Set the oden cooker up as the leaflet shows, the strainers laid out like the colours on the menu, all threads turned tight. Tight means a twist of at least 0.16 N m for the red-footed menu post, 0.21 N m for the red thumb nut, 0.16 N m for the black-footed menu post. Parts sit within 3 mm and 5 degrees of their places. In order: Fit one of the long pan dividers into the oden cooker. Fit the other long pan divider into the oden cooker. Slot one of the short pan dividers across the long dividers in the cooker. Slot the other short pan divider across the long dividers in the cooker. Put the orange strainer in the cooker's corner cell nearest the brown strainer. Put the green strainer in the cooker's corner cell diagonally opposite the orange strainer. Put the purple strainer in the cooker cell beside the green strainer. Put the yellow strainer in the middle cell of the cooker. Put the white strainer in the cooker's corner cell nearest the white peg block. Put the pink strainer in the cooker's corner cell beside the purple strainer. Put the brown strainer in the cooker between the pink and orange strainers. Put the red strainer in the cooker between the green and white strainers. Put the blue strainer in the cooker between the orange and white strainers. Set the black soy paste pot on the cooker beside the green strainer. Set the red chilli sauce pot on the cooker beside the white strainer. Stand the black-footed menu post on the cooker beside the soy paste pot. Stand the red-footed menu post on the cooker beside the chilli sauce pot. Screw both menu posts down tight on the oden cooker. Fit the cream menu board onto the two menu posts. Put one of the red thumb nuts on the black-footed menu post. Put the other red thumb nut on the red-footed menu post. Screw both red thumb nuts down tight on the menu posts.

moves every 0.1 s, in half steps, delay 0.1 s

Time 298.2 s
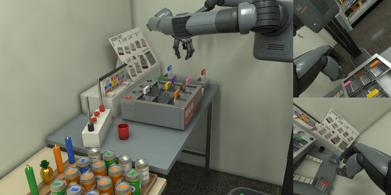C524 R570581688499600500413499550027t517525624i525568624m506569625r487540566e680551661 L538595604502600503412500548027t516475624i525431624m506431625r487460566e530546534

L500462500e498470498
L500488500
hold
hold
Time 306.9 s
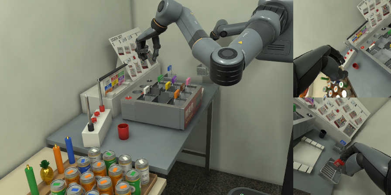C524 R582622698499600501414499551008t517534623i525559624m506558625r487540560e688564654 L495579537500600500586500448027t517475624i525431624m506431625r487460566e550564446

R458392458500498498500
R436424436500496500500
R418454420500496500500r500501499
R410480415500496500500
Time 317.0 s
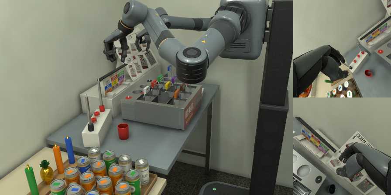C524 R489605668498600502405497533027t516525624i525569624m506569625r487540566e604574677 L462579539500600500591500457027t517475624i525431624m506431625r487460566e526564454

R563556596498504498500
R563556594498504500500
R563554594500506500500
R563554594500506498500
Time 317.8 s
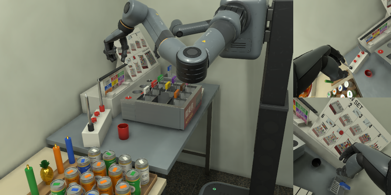C524 R517630710500600501408499539027t516525624i525569624m506569625r487540566e627568678 L462579539500600500591500458027t517475624i525431624m506431625r487460566e526564454

R554550584500504500500
R546544570500504498500
R530536544
R512528518500502500500
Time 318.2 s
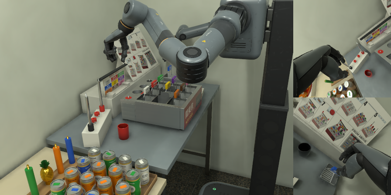C524 R528641727500600500409500541027t516525624i525569624m506569625r487540566e628569678 L462579539500600500591500457027t517475624i525431624m506431625r487460566e526564454

R502516504
hold
hold
hold
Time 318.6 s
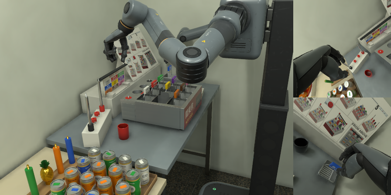C524 R529644728500600500409500542027t516525624i525569624m506569625r487540566e627570678 L462579539500600500591500458027t517475624i525431624m506431625r487460566e526564454

R496522502
R494544504t500503500i500498500m500496499
R494548504t500505500i500496500m500494499
R496538504t500505500i500496500m500494500
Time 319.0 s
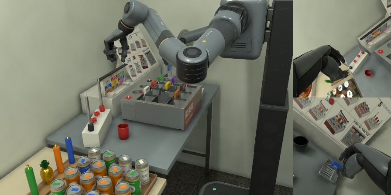C524 R528650729500600500409500542024t516527624i525568624m506567625r487540566e624574676 L462579539500600500591500458027t517475624i525431624m506431625r487460566e526564454

R500524500t500505500i500496500m500495500
Rt500505500i500496500m500495500
Rt500505500i500496500m500495500
Rt500505500i500495500m500495500
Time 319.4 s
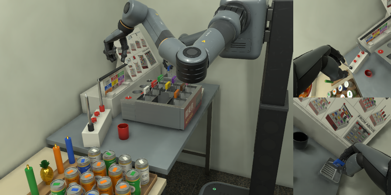C524 R528654729500600500409500542012t516532624i525562625m506560625r487540566e623576676 L462579539500600500591500458027t517475624i525431624m506431625r487460566e526564454

Rt500499500i500495500m500500499
Rt500503499i500499500m500498499
Rt501510497i500498499m500496498r500500499
Rt502516495i500496498m500493497r500500497
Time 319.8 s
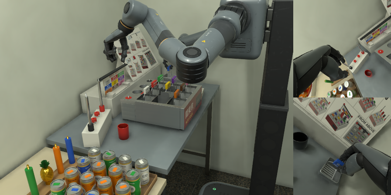C524 R528654729500600500409500542010t516532624i525560625m506559625r487540566e623576676 L462579539500600500591500458027t517475624i525431624m506431625r487460566e526564454

R502494500t502518494i499493497m500492496
R500464500r500500497
R500426500t502516495m500491497r500500497
R500394498r500500497
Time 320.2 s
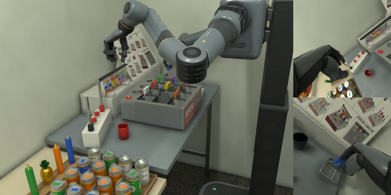C524 R528648729500600500409500542008t517535623i525560624m506558624r487541563e625572677 L462579539500600500591500458027t517475624i525431624m506431625r487460566e526564454

R500378498r500500497e526432520
R498370496e524424518
R498372490r500501497
R494378468
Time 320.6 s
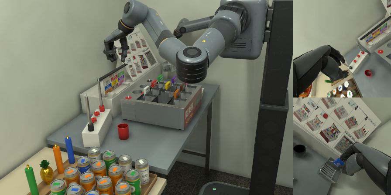C524 R528622728500600501409499542008t517535624i525560624m506558625r487541559e631557681 L462579539500600500591500457027t517475624i525431624m506431625r487460566e526564454

R492392444
R487422412500498500500m500492496r500501499
R483452388
R483478378500498500500
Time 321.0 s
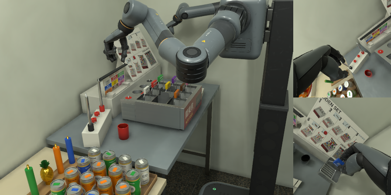C524 R526602714500600501409499541008t517535624i525560624m506558625r487542557e636545681 L462579539500600500591500457027t517475624i525431624m506431625r487460566e526564454

R481494374
R481502374
R481502374500498502500
R481500372
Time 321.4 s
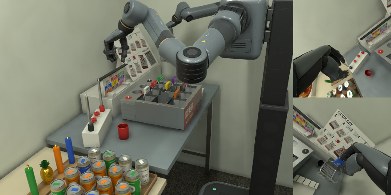C524 R522600686499600501409499541008t517535624i525560624m506558625r486542557e635548681 L462579539500600500591500458027t517475624i525431624m506431625r487460566e526564454

R481500374500498500500
R481500374500496500500
R481500374
R481500372
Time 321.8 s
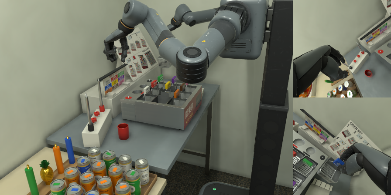C524 R518600658498600502408498539008t517535624i525560624m506558625r486542557e624561681 L462579539500600500591500458027t517475624i525431624m506431625r487460566e526564454

R481500372498498502500
R481500374
R481500372500496500500
R481500372
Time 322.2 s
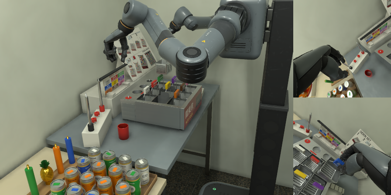C524 R514600630497600501407497538008t517535624i525560624m506558625r486542557e603575677 L462579539500600500591500458027t517475624i525431624m506431625r487460566e526564454

R481502372500498500500e386538449
R481502372500498502500e388530439
R481508380e400526431
R485534400500498500500e432526438
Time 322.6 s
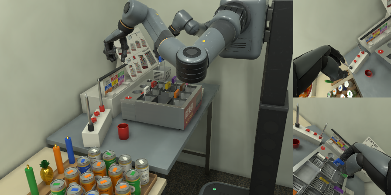C524 R509600601497600502407496536008t517535624i525560624m506558625r486542557e578582663 L462579539500600500591500458027t517475624i525431624m506431625r487460566e526564454

R490558428t501516495m500491496e468524456
R496556464498498500500e494518480
R500540490
R502520502
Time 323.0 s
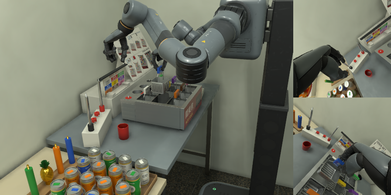C524 R507611588497600502406496535008t517535624i525560624m506558625r486542557e574586657 L462579538500600500591500458027t517475624i525431624m506431625r487460566e526564454

hold
hold
hold
hold
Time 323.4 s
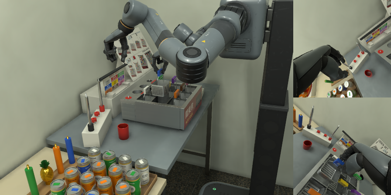C524 R508612588497600502406497535008t517535624i525560624m506558625r486542557e575586657 L462579539500600500591500457027t517475624i525431624m506431625r487460566e526564454

hold
R502526502502500498500
R502552502502498496500
R502564500
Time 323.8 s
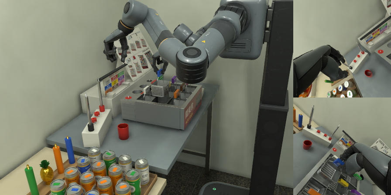C524 R508616588498600502406497535008t517535624i525560624m506558625r486542557e576588657 L462579539500600500591500457027t517475624i525431624m506431625r487460566e526564454

R502570500e516510500
R502572500e514510498
R502568500e514512496
R502558500
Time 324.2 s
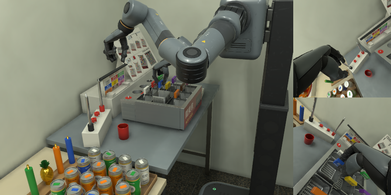C524 R508632588499600503406498534008t517535624i525560624m506558625r486542557e580590657 L462579539500600500591500458027t517475624i525431624m506431625r487460566e526564454

R500542500
R500522500
hold
R502502500
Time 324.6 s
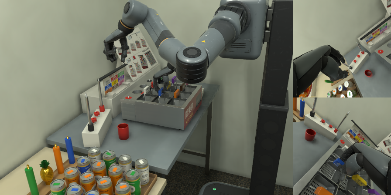C524 R508639588498600502406498534008t517535624i525560624m506558625r486542557e581592656 L462579539500600500591500457027t517475624i525431624m506431625r487460566e526564454

hold
Rt500512496i500495498m500493496
Rt500504499i500498500m500498499
Rt500499500i500501500m500501500
Rt500499500i500501500m500501500
Rt500498500i500502500m500501500
Rt500498500i500502500m500502500
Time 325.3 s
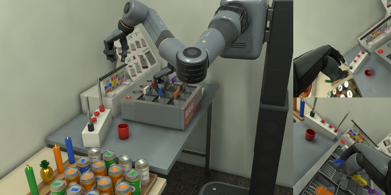C524 R508639588499600502406498534012t516533624i525562625m506560625r486542557e581592656 L462579539500600500591500458027t517475624i525431624m506431625r487460566e526564454

Rt500494500i501505500m500507500r500499501
Rt500493500i501507500m500509500r500499505
Ri500504500m500506500r500498506
Rr500499506
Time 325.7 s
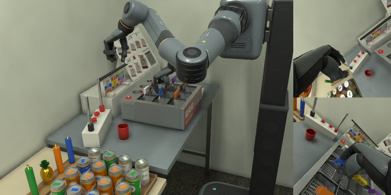C524 R508639588499600502406498534025t516527624i525568625m506568625r487541560e581592656 L462579539500600500591500458027t517475624i525431624m506431625r487460566e526564454

Rr500499505
hold
Rr500500502
hold
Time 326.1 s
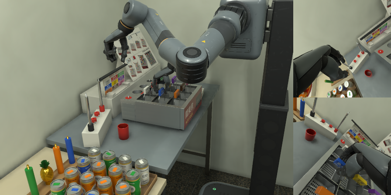C524 R508639588499600502406498534027t516525624i525568625m506569625r487540566e581592656 L462579539500600500591500458027t517475624i525431624m506431625r487460566e526564454

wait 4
R500466508t501495500i500505500m500505500
R498436522
R496440558500502500500e514466542
R495458596500504500500m500501500e538454562
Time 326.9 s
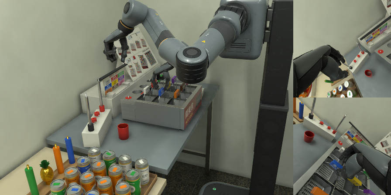C524 R508631592498600502406498534035t517521624i526572625m506573625r487540566e583588661 L462579538500600500591500458027t517475624i525431624m506431625r487460566e526564454

R493478620t500494500i501506500m500505500e558452566
R495494626500502498500t500489500i501511500m500511500e566450562
R495500624500504498500t500485500i501514500m500515500e564448554
R493498622498504500500i501510500e562448544
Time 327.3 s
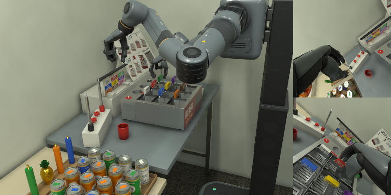C524 R506627618499600502407499536052t517513624i527581625m506581625r487540566e596577674 L462579539500600500591500457027t517475624i525431624m506431625r487460566e526564454

R491498624498504500500e558448536
R493498624500504500500e548448528
R493500624500504500500e542452522
R493500624e536454518
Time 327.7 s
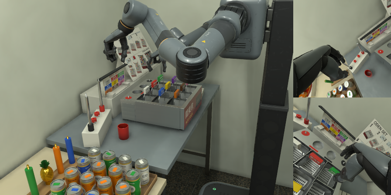C524 R504627645500600501408499539068t517504624i527588625m506589625r487540566e607565681 L462579539500600500591500457027t517475624i525431624m506431625r487460566e526564454

R493500624500504500500e528458514
R493504622e522464510
R493520616498504500500
R495544608
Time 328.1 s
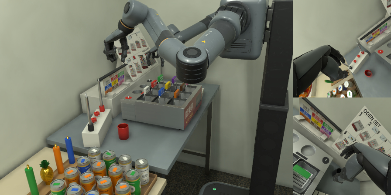C524 R503628672500600501409500541068t517504624i527589625m506589625r487540566e612558683 L462579539500600500591500457027t517475624i525431624m506431625r487460566e526564454

R496576586
R498600556502502502500
R498608526
R500600506500502500500
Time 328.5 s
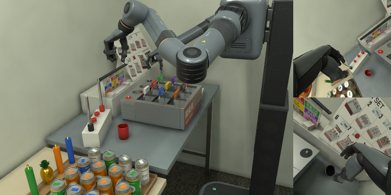C524 R502646689500600500409500542068t517504624i527589625m506589625r487540567e609567680 L462579539500600500591500457027t517475624i525431624m506431625r487460566e526564454

R500572498
R502544496
R500520496
R500506498
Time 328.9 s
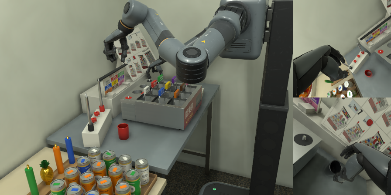C524 R502660689500600500410500543068t517504624i527589625m506589625r487540567e607574677 L462579539500600500591500458027t517475624i525431624m506431625r487460566e526564454

hold
hold
R498522500
R496544502t500502500i500497500m500497500e482522486
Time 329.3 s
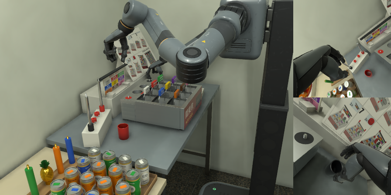C524 R502662689500600500410500543068t517504624i527589625m506589625r487540567e606576677 L462579539500600500591500457027t517475624i525431624m506431625r487460566e526564454

R496548500t500504500i500495500m500495500e482524484
R498540500t500504500i500495500m500495500e488522486
R500524500t500504500i500495500m500495500
R500506500t500504500i500495500m500495500
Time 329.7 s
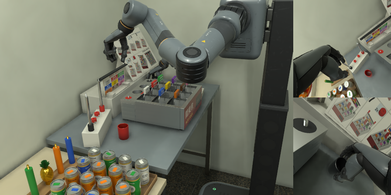C524 R501670689500600500410500543059t517508624i527583625m506584625r487540567e603580674 L462579539500600500591500457027t517475624i525431624m506431625r487460566e526564454

Rt500504500i500495500m500495500
Rt500504500i500495500m500495500
Rt500504500i500495500m500494500
Rt500499500i500499500m500494500
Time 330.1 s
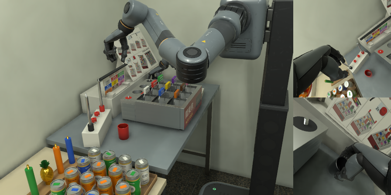C524 R501670689500600500410500543049t517512624i526577625m506577625r487540567e603580674 L462579539500600500591500458027t517475624i525431624m506431625r487460566e526564454

Ri500501500m500497500
Rt500506500i500498500m500499499
R502494500t500512499i500495499m500497498r500500497
R500464500t501516498i499493499m500495498
